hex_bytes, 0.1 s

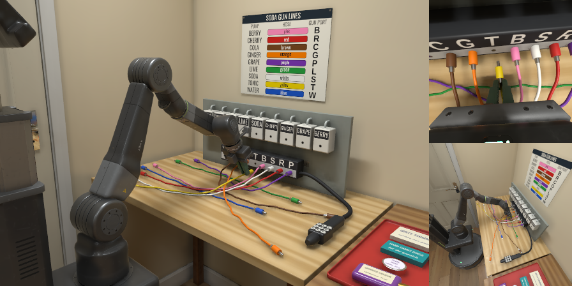R 125 451 1341, 37 89 28, 70 -7 -71, 7. Base. Camera 501, 0 24 97, 100 -1 0

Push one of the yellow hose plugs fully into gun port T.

8207F67B984B81C7FFFFB800800800
